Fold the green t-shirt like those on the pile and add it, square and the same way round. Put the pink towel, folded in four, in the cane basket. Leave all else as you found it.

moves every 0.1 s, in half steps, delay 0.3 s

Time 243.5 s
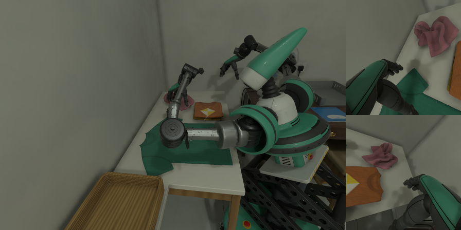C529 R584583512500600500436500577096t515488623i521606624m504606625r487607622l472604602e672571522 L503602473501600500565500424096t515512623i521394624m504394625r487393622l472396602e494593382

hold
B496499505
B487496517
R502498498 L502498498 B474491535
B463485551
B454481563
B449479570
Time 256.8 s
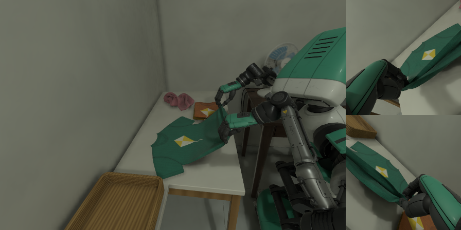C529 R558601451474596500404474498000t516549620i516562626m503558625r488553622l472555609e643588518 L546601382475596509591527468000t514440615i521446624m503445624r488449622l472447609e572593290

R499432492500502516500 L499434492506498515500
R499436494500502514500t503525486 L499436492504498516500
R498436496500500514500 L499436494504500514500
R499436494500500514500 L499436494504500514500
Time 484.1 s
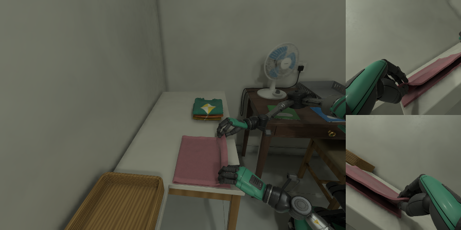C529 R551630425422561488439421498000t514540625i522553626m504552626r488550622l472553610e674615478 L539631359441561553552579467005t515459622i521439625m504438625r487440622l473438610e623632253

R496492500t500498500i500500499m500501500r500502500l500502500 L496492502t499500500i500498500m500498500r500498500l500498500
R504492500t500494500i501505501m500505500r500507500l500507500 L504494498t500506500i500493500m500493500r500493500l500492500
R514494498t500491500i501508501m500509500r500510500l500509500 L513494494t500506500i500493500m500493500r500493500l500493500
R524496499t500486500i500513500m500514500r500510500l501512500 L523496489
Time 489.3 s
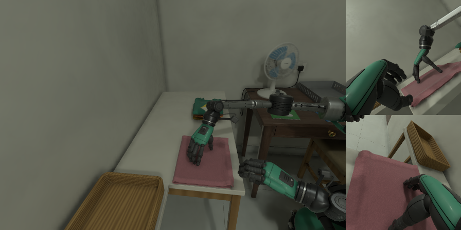C529 R526633395500600499433499426096t515488623i522605624m504606626r487607622l472604603e621598432 L556620352441561553552579467040t515481625i521425626m504425625r487425622l473423610e632623242

hold
R500500504500504500500
R499500508500508500500t500501500
R498500514500514500500m500501499e508492517
R498500516500520500500
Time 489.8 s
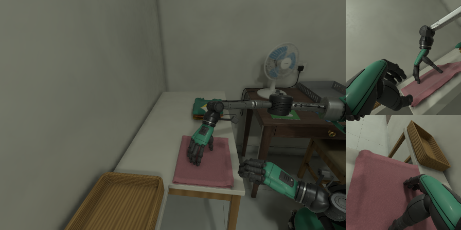C529 R526634395499600499433499426096t515488623i521605624m504606626r487607622l472604603e621598433 L556620352441561553552579467040t515481625i521425626m504425625r487425622l473423610e632623242

R498500518500522500500
R496500519500524500500
R496500517500524500500t500499500m500499501
R496500515500526500500
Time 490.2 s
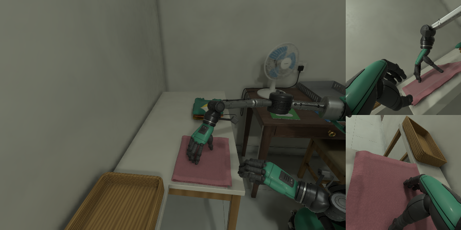C529 R526634397499600499426499432096t515489623i522605624m504607625r487607622l472604603e622597436 L556620352441561553552579467040t515481625i521425626m504425625r487425622l473423610e632623242

R495500511500526500500
R495500511502526500500
R495500509502526500500t501499499m500499500
R495500507500526500500
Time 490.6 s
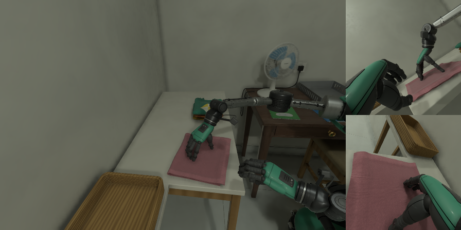C529 R525634400499600499416499446096t515489623i522605624m504607625r487607622l472604603e624596440 L556620352441561553552579467040t515481625i521425626m504425625r487425622l473423610e632623242

R495500505500526500500i499501500m499499500
R495500505500528500500
R495500505500528500500
R495500505500528500500
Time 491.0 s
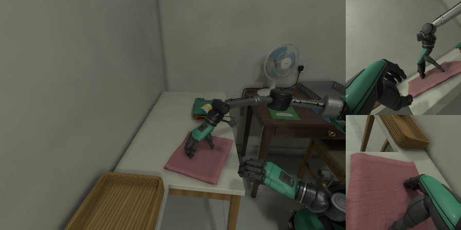C529 R524634402499600500407499462096t515488623i522605624m505606625r487607622l472604603e625595441 L556620352441561553552579467040t515481625i521425626m504425625r487425622l473423610e632623242

R494500503500526500500t501500501
R494500501500524500500e497484490
R496500500500518498500
R496500502502514498500t501501500i501502499
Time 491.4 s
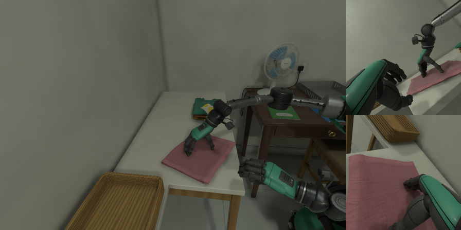C529 R522634403498600500402498481096t515487622i521604625m504606625r487607622l472604603e625593441 L556620352441561553552579467040t515481625i521425626m504425625r487425622l473423610e632623242

Rt500502500
hold
Ri500504499
Rt500502501
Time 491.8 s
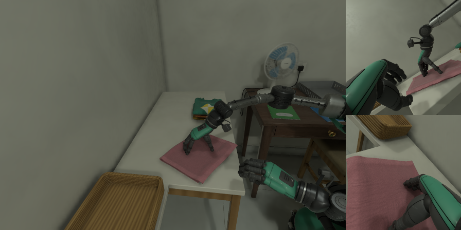C529 R521633403499600500400499494096t515487623i521604625m504606625r487607622l472604603e624591439 L556620352441561553552579467040t515481625i521425626m504425625r487425622l473423610e632623242

Ri500505498
Rt501503501
Ri501500500
Ri500498501
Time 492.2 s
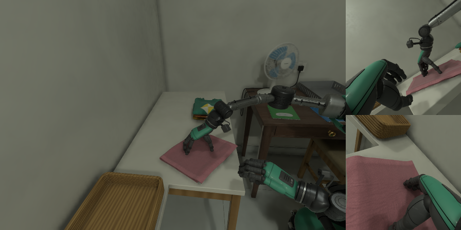C529 R521633404499600500400499495096t515488623i521606624m504606625r487607622l472604603e624591438 L556620352441561553552579467040t515481625i521425626m504425625r487425622l473423610e632623242

Ri500498501
Rt500502500m499500500
hold
Rm499501500
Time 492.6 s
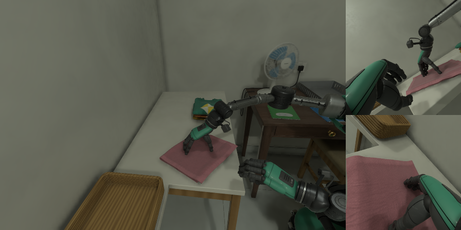C529 R521633404499600500400499495096t516490623i521607624m504606625r487607622l472604603e624591438 L556620352441561553552579467040t515481625i521425626m504425625r487425622l473423610e632623242

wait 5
Rm500500501
hold
Ri500499500
hold
Rm500501500
Rm500501499
hold
hold
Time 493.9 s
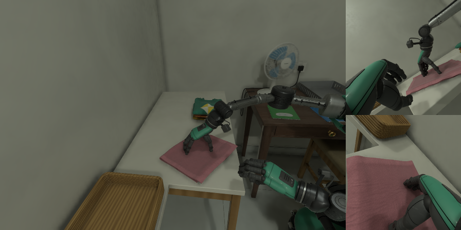C529 R521633404499600500400499495096t516492623i521605624m504606626r487607622l472604603e624591438 L556620352441561553552579467040t515481625i521425626m504425625r487425622l473423610e632623242

hold
R500502500500506500500
R498502500500510500500
R498500498500518500500
R498500498500522500500
R498502498500526500500t501500500
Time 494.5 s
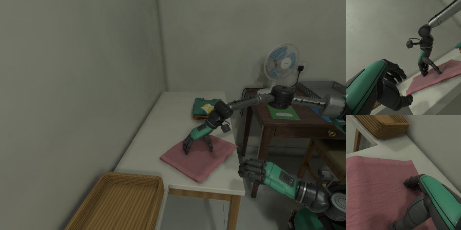C529 R521634404499600500400499498096t515492623i521605624m504607625r487607622l472604603e624591438 L556620352441561553552579467040t515481625i521425626m504425625r487425622l473423610e632623242

R498502500500528500500m500499500
R498500498500530500500
R500500500500530500500
R500500498500530500500t502500500
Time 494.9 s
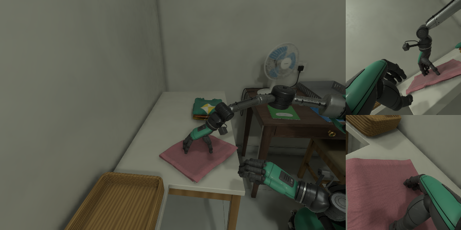C529 R521634403499600500401499513096t515492623i521605624m504607625r487607622l472604603e623590436 L556620352441561553552579467040t515481625i521425626m504425625r487425622l473423610e632623242

R502502498500530500500
R504502496500530500500m499499501
R505502495500532498500
R508502497502532498500
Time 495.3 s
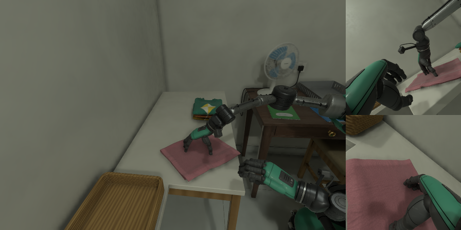C529 R520633403498600500406498533096t515492623i521605624m505607625r487607622l472604603e622589433 L556620352441561553552579467040t515481625i521425626m504425625r487425622l473423610e632623242

R509502495502530498500e495490472
R511502495500528500500
R511502495500528500500m499498500
R513502492500528498500
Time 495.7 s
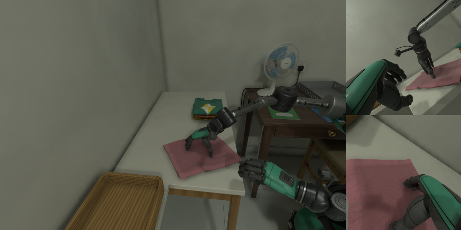C529 R522633402499600501415499553096t516492623i521605624m504607625r487607622l472604603e620588428 L556620352441561553552579467040t515481625i521425626m504425625r487425622l473423610e632623242

R515502492500528498500
R519502492500526498500
R521502491500524500500
R521502491500522500500
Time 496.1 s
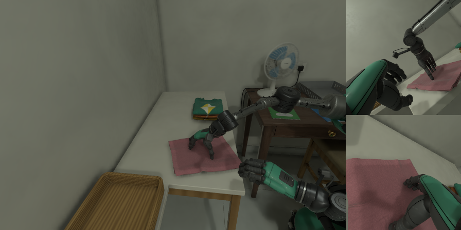C529 R524633401499600501427498568096t516492623i521605624m504606625r487607622l472604603e619587423 L556620352441561553552579467040t515481625i521425626m504425625r487425622l473423610e631623242

R519502492500518498500
R517502494500514498500m499498500
R513502494500510498500
hold
